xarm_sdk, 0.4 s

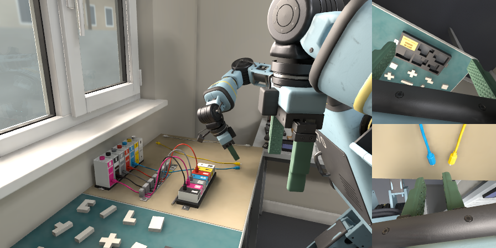R 330 -282 65, -52 -10 -85, 18 -98 1, 26. L 330 349 340, 1 0 -100, 0 100 0, 110. Base. Camera 453 742 526, 7 -95 -31, -100 -8 1
right.set_servo_cartesian([329.6, -281.8, 64.8, 179.2, 31.9, 9.9])
right.set_gripper_position(204)
left.set_servo_cartesian([330.2, 349.3, 340.5, -179.9, 0.4, -179.8])
left.set_gripper_position(850)
base.move(0.0, 0.0, 0.0)

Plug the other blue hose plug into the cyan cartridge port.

right.set_servo_cartesian([322.3, -282.6, 48.2, 179.2, 31.7, 9.5])
left.set_servo_cartesian([330.8, 349.5, 340.6, -179.9, 0.4, -179.8])
base.move(0.2, 0.0, 0.0)
